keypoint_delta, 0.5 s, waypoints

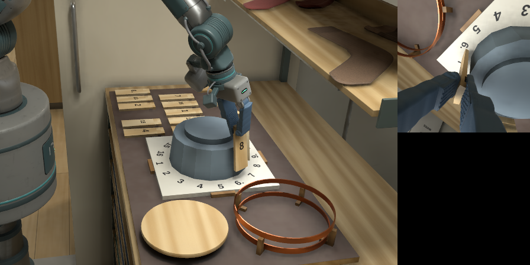R 117 545 1069, 31 94 11, -66 13 74, 8. Base. Camera 701, 2 46 89, 100 -5 0

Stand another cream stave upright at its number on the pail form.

R537505517482502537484499513
